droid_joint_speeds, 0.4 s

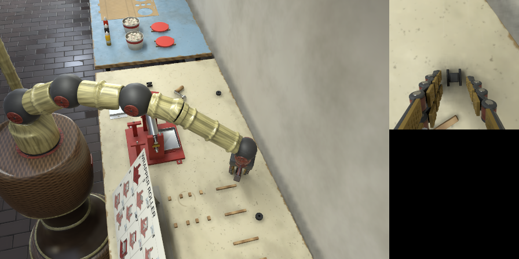R joints 24 61 17 40 23 61 -95, 819 -245 34, 16 30 -94, 87 -50 -1, 42. Torso joints 221. Base. Camera 383 -959 1176, 20 64 -74, 97 -26 4

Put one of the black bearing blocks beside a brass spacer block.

[0.00, 0.00, 0.00, 0.00, 0.01, 0.00, -0.02, 0.88, 0.000, 0.000, 0.000, 0.000]
